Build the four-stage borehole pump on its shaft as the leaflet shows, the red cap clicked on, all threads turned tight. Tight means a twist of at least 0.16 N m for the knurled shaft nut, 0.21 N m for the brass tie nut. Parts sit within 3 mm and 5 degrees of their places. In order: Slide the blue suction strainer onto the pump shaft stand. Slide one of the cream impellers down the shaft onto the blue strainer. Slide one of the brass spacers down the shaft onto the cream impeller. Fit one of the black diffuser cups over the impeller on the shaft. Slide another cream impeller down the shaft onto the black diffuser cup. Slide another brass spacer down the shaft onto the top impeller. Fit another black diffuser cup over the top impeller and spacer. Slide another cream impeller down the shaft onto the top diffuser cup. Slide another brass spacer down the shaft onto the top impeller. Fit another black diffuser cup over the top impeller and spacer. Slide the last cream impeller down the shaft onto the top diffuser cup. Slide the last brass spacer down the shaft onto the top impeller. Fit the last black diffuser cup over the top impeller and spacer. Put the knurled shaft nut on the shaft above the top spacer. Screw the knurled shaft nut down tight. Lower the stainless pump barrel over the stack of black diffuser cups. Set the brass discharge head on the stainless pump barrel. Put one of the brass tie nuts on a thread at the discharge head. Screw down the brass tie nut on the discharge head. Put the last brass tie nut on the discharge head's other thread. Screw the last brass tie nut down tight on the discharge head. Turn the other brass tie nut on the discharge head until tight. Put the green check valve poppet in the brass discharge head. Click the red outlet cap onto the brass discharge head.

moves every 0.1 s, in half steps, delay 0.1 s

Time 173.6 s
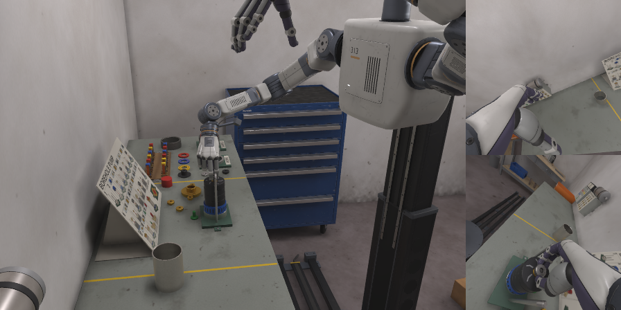C522 R483651567501600501482501402019t514531623i524565625m507565625r490541562l479540556e549587641 L518521438500600500592500538096t515512623i521394624m504394625r487393622l472396602e597511400

R499498497499598502500r500500497l500500498
R499500497499600502500t503510498l500500498e569562479
R499500497499604502500r500500497l500501498
R498500499500612500500
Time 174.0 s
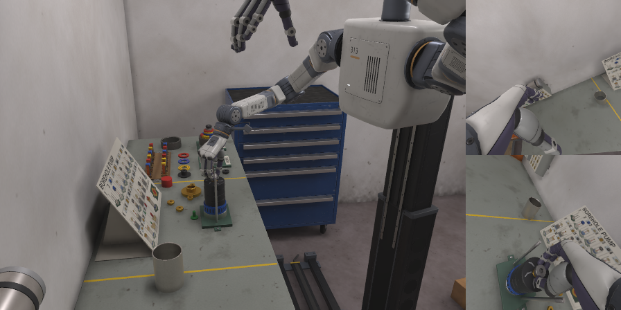C522 R483651567500600500423500437019t514530624i523564625m506563624r491540559l479540554e564599637 L517521439500600500592500538096t515512623i521394624m504394625r487393622l472396602e597511400

R496500498502616501500
R496500498502622501500m500498499r499501498l500501498
R496500498502624501500
R496500498503612499500
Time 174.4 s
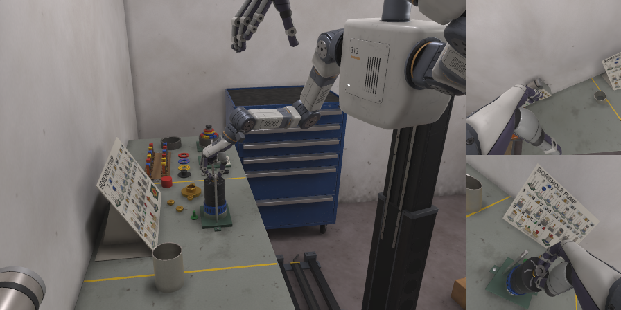C522 R484651567500600499401500512019t514529624i523564625m506563624r490541557l478541552e573619612 L518521438500600500592500538096t515512623i521394624m504394625r487393622l472396602e597511400

R496500498503590499500i500496499m500499500r500502499
R496500498503560499500t501505499i500498500r500501500
R496500498503528499500t501500500i500501500m500499500r500499500
Rt501498500i500503500m500502500
